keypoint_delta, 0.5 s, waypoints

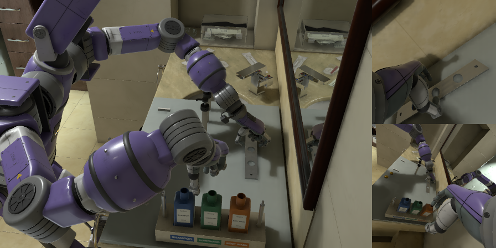R 35 575 569, 0 100 0, 47 0 88, 50, tips 15 14 124, 23 79 125, 7 79 126, -10 40 66. L 232 885 1036, 0 100 -1, -99 0 13, 30, tips 16 -16 107, 16 -78 108, 6 -44 74, -10 -40 66. Base. Camera 921, 0 60 80, 100 0 0

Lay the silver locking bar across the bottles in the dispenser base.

R500500500498500496502500504t500499499i500500500m500500500r500500500 L499527500507501502498500503t500500500i500500500m500500499r500500499
